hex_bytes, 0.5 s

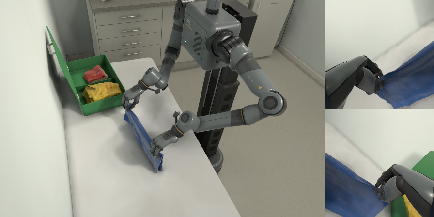R -133 970 979, -19 98 -11, -86 -22 -46, 2, tips 17 42 121, 25 60 125, 6 60 124, -13 55 121. L 23 972 695, -19 98 -10, 86 21 46, 3, tips 18 -40 122, 25 -60 125, 6 -59 124, -13 -54 121. Base. Camera 1106, 4 70 71, 100 -5 0

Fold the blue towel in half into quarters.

7EA8E072E7467BC8CFFFF8008008008008008008008008008008008008185ED7748BE8388F3FFF800800800800800800800800800800800800800800800
